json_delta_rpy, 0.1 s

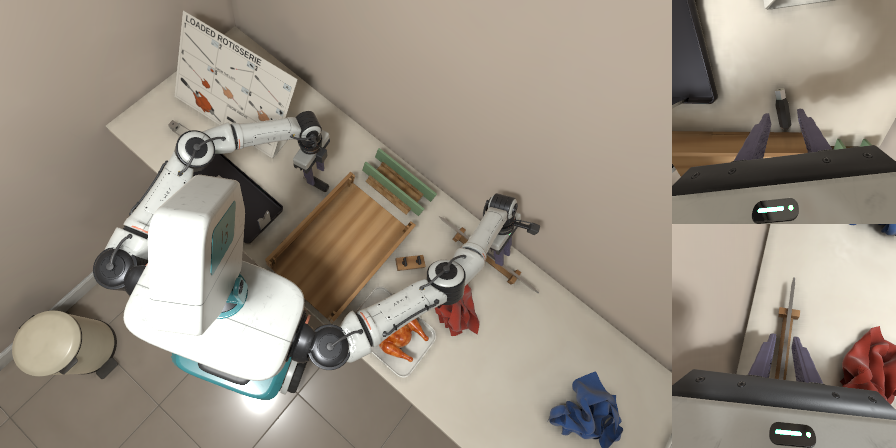R 511 -680 64, -16 -47 -87, -94 33 0, 31. L 557 -32 66, -3 -14 -99, 98 -20 0, 50. Base. Camera -5 -193 1286, 33 3 -94, 34 -94 9

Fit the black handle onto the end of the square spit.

{"right": {"position": {"x": -3.0, "y": -1.0, "z": -6.1}}, "left": {"position": {"x": -0.3, "y": -0.4, "z": -5.3}}}
